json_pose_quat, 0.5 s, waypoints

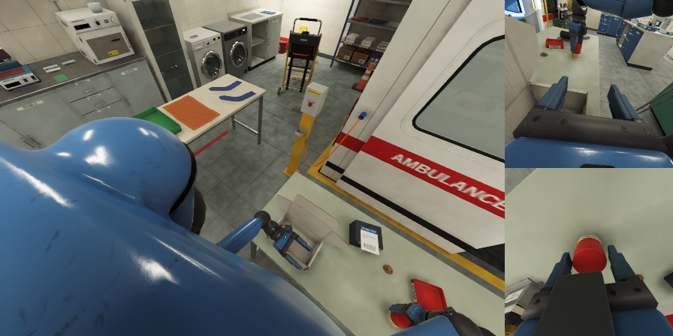R 404 -444 53, 0 0 -100, 32 95 0, 70. L 317 -31 147, 2 -96 -26, -100 -2 0, 75. Base. Camera 87 48 920, 46 39 -80, 65 -76 0
{"right": {"position": [0.404, -0.444, 0.053], "rotation": [0.001, -0.162, -0.987, 0.001], "gripper": 0.070}, "left": {"position": [0.317, -0.031, 0.147], "rotation": [0.425, 0.567, -0.556, 0.433], "gripper": 0.075}, "base": [0.000, 0.000, 0.000]}

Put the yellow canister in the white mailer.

{"right": {"position": [0.404, -0.444, 0.055], "rotation": [0.000, 0.270, -0.963, 0.002]}, "left": {"position": [0.317, -0.030, 0.146]}}
